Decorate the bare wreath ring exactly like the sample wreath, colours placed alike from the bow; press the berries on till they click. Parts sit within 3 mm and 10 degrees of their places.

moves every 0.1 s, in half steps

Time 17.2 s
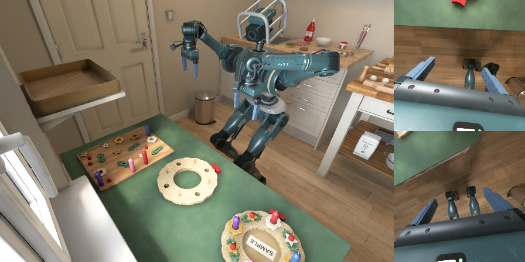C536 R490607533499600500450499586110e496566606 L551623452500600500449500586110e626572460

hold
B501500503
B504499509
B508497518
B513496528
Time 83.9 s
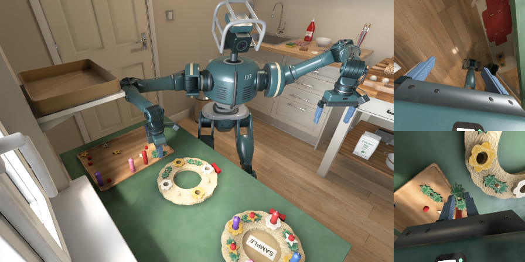C536 R459665431500600501539501408025e416612493 L634623433500600500400500498110e665571502

R551496433498536500500
R548496431500536500500
R544496426500538500500
R541496424498538500500
R534496425498536500500
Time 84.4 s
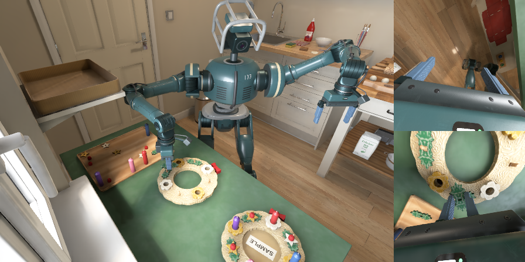C536 R472664412500600501505501400025e427611473 L634623433500600500400500498110e665571502

R531496422498536500500
R530496418500536500500
R530498416500534502500
R529502420498526502500e572494443
R528506428498518502500
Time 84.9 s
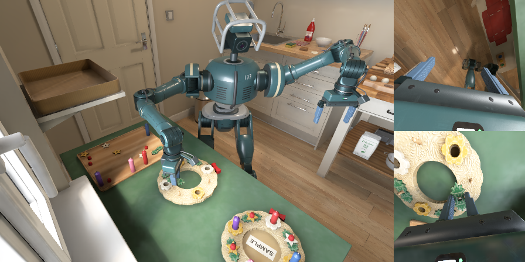C536 R480663391500600501474501403025e445611457 L634623433500600500400500498110e665571502

R518510448
R509514469498502500500
R502508486
hold
R500500500
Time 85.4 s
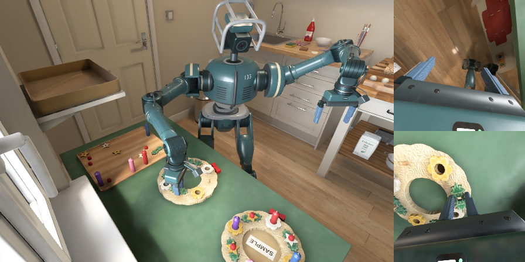C536 R483665383500600500470500405025e453611452 L634623433500600500400500498110e665571502

hold
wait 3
R500502500
R502504500
R502508500
R502510500
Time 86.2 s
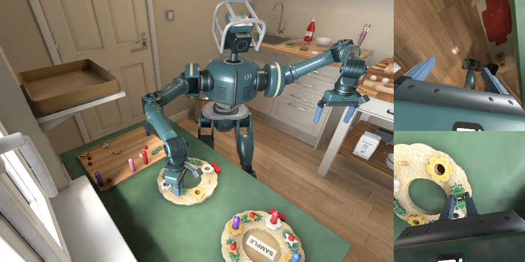C536 R483667383500600500470500405025e453612452 L634623433500600500400500498110e665571502

R500512500
R500512500
R500510500
R500510500
R500512500
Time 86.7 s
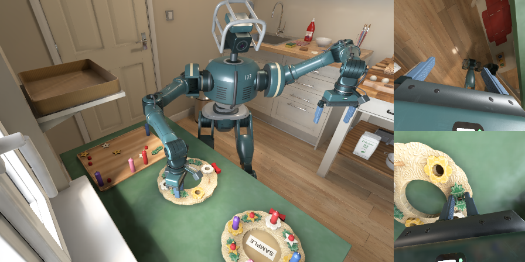C536 R483670383500600500470500405025e453613452 L634623433500600500400500498110e665571502

R500512502
R500512502
R500512500
R500510500
hold
R500502500
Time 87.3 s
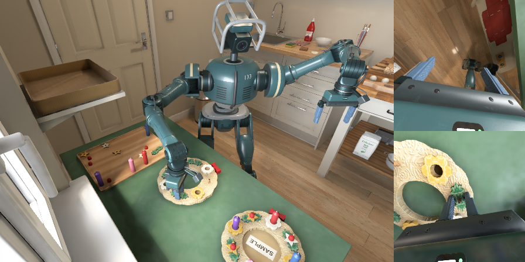C536 R483672383500600500470500405025e452614452 L634623433500600500400500498110e665571502

hold
hold
R500502500500502500510
hold
R500502500500500500500
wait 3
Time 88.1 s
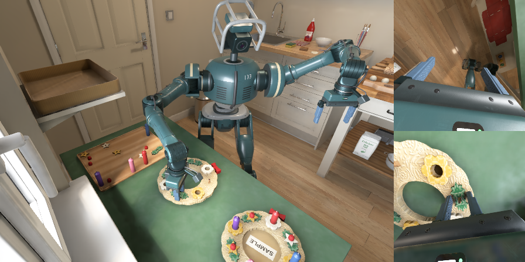C536 R483672383500600500470500405035e452615452 L634623433500600500400500498110e665571502

R498484500500500500503
R497468504500498500500
R490452523500492500500
R480452545500482500500
R473466556500472500500
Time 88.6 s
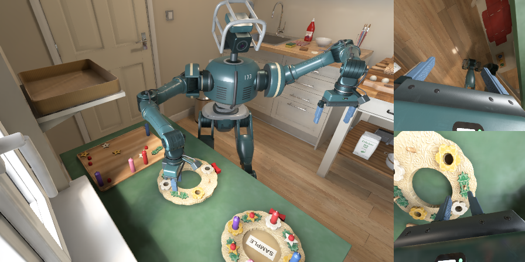C536 R480663390500600500479500402038e447611455 L634623433500600500400500498110e665571502

R470484562502466500500
R470496562502464500500
R470502562500462500500
R470504562500462498500
R471504564502462498500
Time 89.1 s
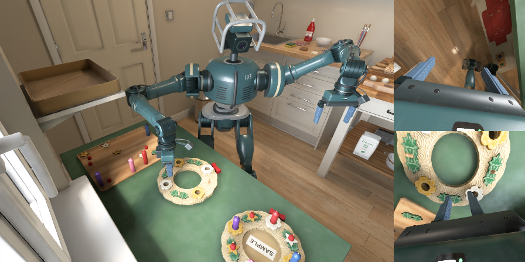C536 R472662406500600499513499401038e431610468 L634623433500600500400500498110e665571502

R472504562502462500500
R472504562500462500500
R470504562500464500500
R470504562502464500500
R472504562502462500500
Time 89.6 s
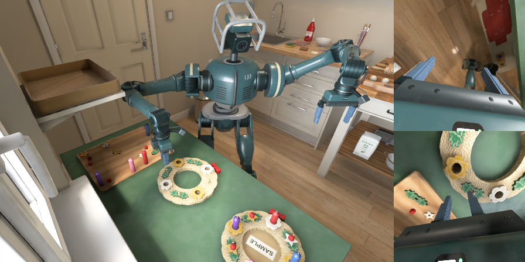C536 R464664423500600500547500412038e421612483 L634623433500600500400500498110e665571502

R472504562502462500500
R470504562500462500500
R470504562500462498500
R470506562502464498500
R469508564502464500500
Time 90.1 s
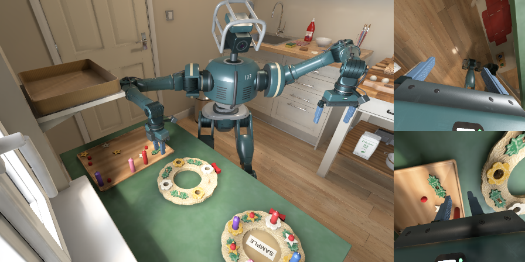C536 R456665440500600500575500433038e414613500 L634623433500600500400500498110e665571502

R469510564500468500500
R472514562500474500500
R478518547500484500500
R487518528
R494512511
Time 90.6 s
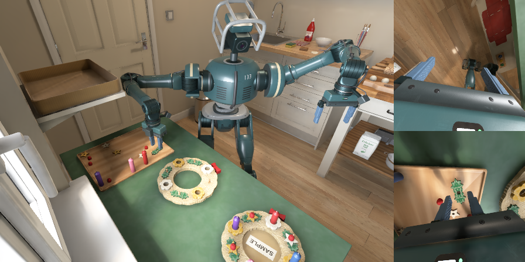C536 R450669452500600500584500446038e411614516 L634623433500600500400500498110e665571502

hold
R500500500
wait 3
R500508500
R500518500
R500526500500502500500
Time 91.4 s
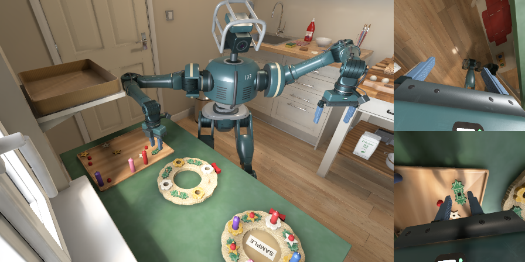C536 R450671452500600500584500446038e411614517 L634623433500600500400500498110e665571502

R500526500
R500522500
R500516502
hold
hold
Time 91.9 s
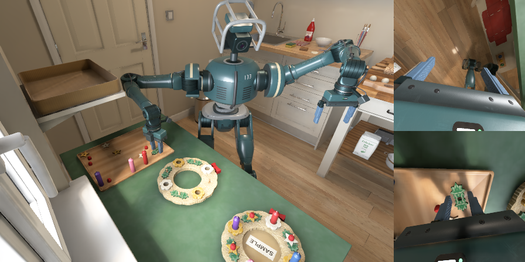C536 R450676453500600500584500445038e411614517 L634623433500600500400500498110e665571502

hold
R500500498500500500480
hold
R500500500
hold
hold
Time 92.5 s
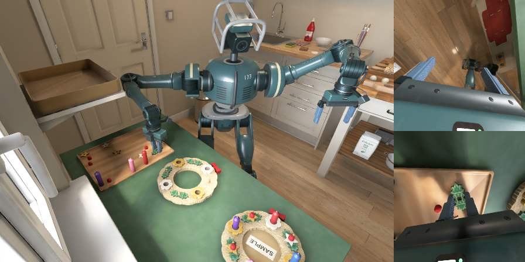C536 R450676452500600500584500445025e411614517 L634623433500600500400500498110e665571502

R500500500500500500491
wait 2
R502486498
R507472493
R528466474500498500500
R552468454502496500500
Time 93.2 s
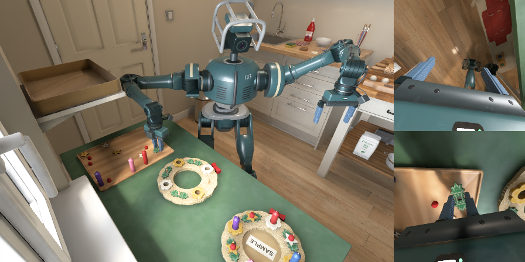C536 R454671449500600500584500446025e411614513 L634623433500600500400500498110e665571502

R571474439502492500500e519490398 Le500500500
R580478430500490500500
R583482426498488500500
R585488427498488500500
R585492427498488500500
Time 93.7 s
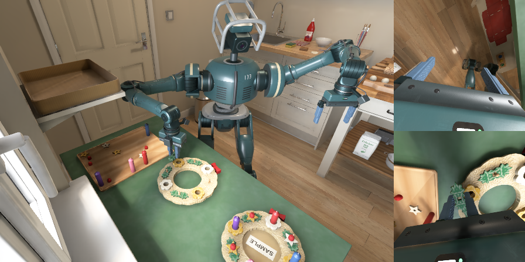C536 R476665430500600500589501455025e420612484 L634623433500600500400500498110e665571502

R585492427500488500500
R587492425500488498500
R585494427498488498500
R583496426498488500500e579488428
R583496426498488500500e586492431
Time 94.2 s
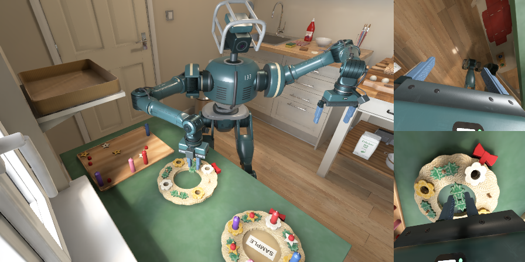C536 R499664410500600501594500465025e439610461 L634623433500600500400500498110e665571502

R578498432498490500500e585500441
R566504442498494500500e579502452
R545510459
R527510474498498500500
R510506489
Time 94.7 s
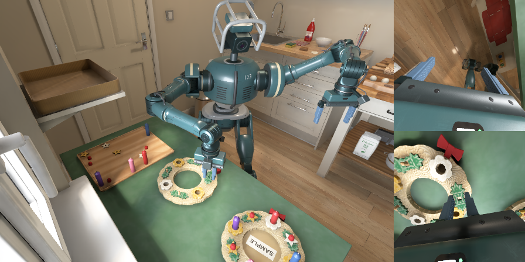C536 R513665398500600500595500469025e457610450 L634623433500600500400500498110e665571502

hold
hold
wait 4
R500502500
R498504502
R498508502
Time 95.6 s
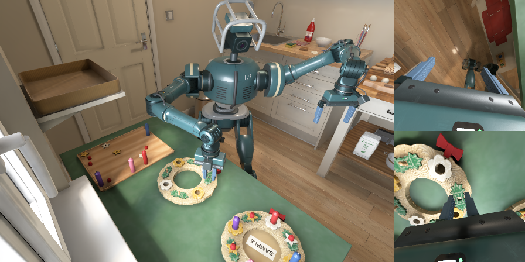C536 R512666399500600500595500469025e457611450 L634623433500600500400500498110e665571502

R498510500
R500510500
R500510500
R500510500
R500510500
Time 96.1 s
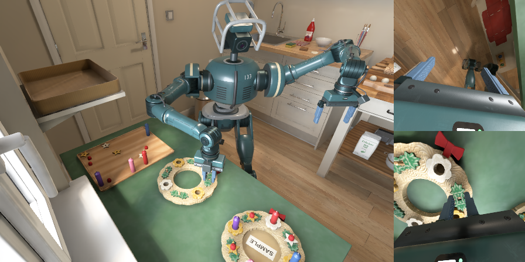C536 R512669399500600500595500469025e457612450 L634623433500600500400500498110e665571502

R500510500
R500510500
R500510500
R500510500
R500510500
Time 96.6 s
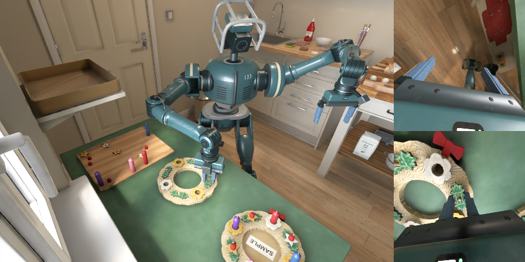C536 R512671399500600500595500469025e457613450 L634623433500600500400500498110e665571502

R500510500
R500514502
hold
R500502500
hold
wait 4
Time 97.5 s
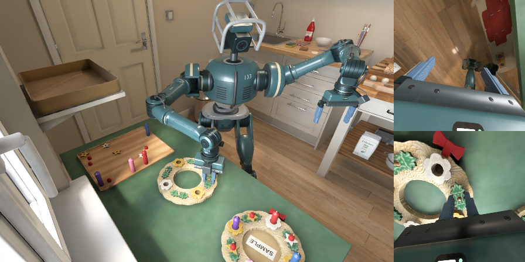C536 R512671399500600500595500469025e457613450 L634623433500600500400500498110e665571502

hold
R502500502
hold
R502502500
R500506500
R500508500
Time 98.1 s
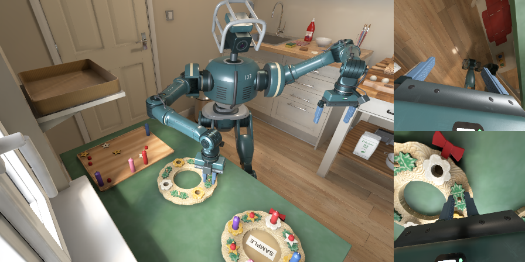C536 R512671399500600500595500469025e457614450 L634623433500600500400500498110e665571502

R500510500
hold
hold
R500502500500500500510
hold
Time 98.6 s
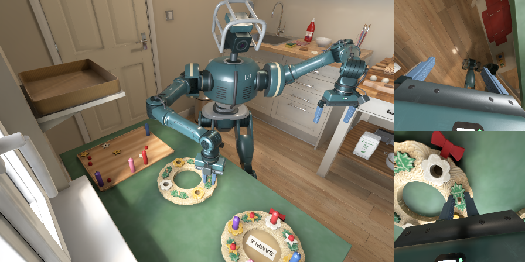C536 R512672399500600500595500469028e457614450 L634623433500600500400500498110e665571502

hold
hold
hold
hold
R498486502500500500515
R493470505
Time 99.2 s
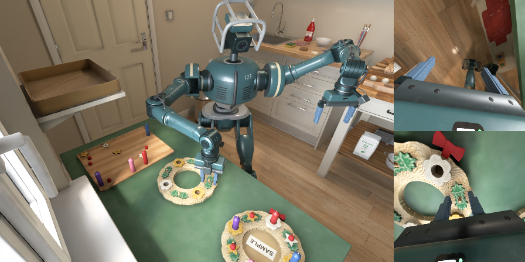C536 R512671399500600500595500469045e457614450 L634623433500600500400500498110e665571502

R477456517500498500500
R458454536
R437464553500494500500
R425480565500490500500
R418492570502486500500
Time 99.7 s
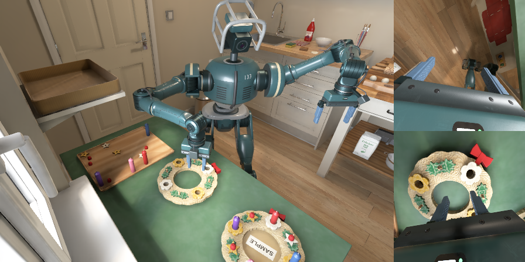C536 R497662412500600499597500475050e442610458 L634623433500600500400500498110e665571502

R416498571502484498500
R416502569500486498500
R414504567500486500500
R411504565502484502500
R407504560502484500500
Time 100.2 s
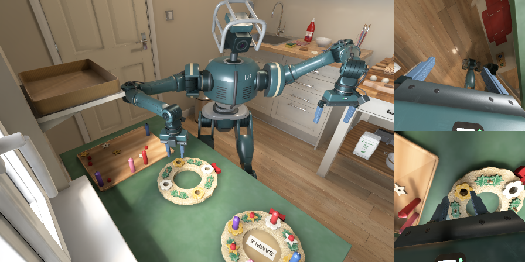C536 R474663429500600500599500489050e422611481 L634623433500600500400500498110e665571502

R406504554502486500500
R403504549502486500500
R398504542500486500500
R395506536500486500500
R394506527500484502500
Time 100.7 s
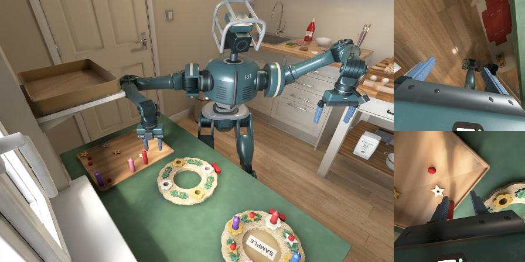C536 R447664441501600500600499502050e412613506 L634623433500600500400500498110e665571502

R393504523502484502500
R392504519502486500500
R392506515500486500500
R390506515500486502500
R392508515500486502500
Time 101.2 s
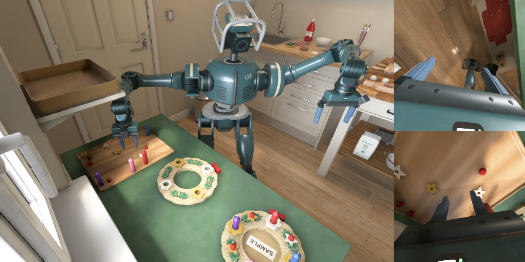C536 R417665446500600500599500516050e411613520 L634623433500600500400500498110e665571502

R402512515500490502500
R417514513500494502500
R442516507
R469516505
R488510502
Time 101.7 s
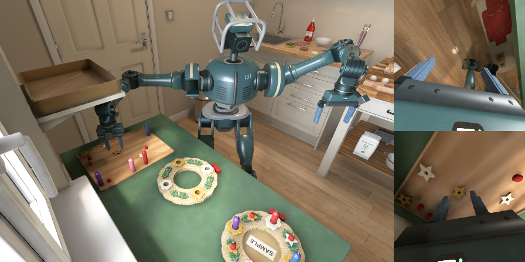C536 R401669448500600500598500520050e411613523 L634623433500600500400500498110e665571502

R496502499500500500500
hold
hold
hold
R500508500
R498518500500498500500
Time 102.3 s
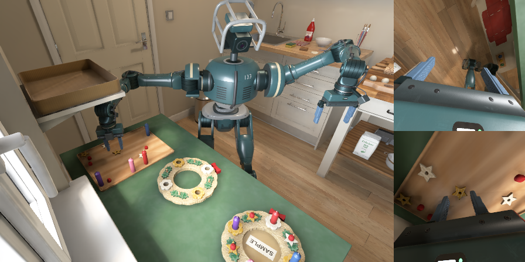C536 R401671448500600500598500520050e411613523 L634623433500600500400500498110e665571502

R498524502
R498526502
R500522502
R500514500
hold
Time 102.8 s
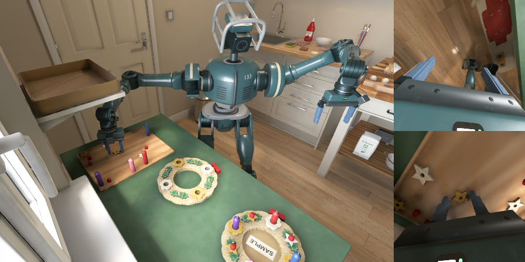C536 R401676448500600500598500521050e411613522 L634623433500600500400500498110e665571502

R500502500
hold
hold
R500500500500500500481
hold
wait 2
